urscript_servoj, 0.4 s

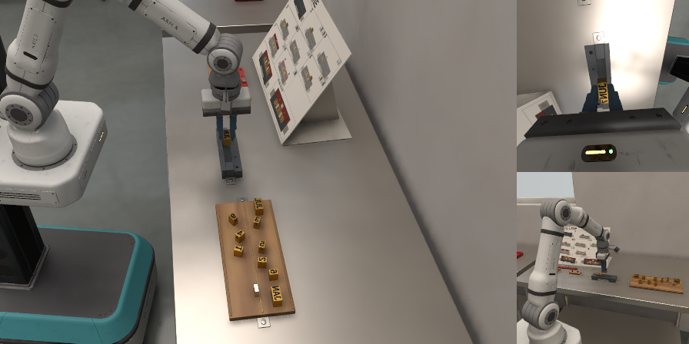R joints 3 19 107 0 54 -104, 545 -24 80, 0 0 -100, -98 -20 0, 17. Torso joints 406. Base. Camera 663 -1051 955, -3 72 -70, 100 6 3
servoj([0.0493, 0.3297, 1.8754, -0.0040, 0.9358, -1.8197])
rq_move(215)
set_torso([0.406])
set_base([0.000, 0.000, 0.0000])

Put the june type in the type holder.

servoj([0.0466, 0.3393, 1.8825, 0.0010, 0.9209, -1.8291])
rq_move(255)
set_base([0.000, 0.000, 0.0001])
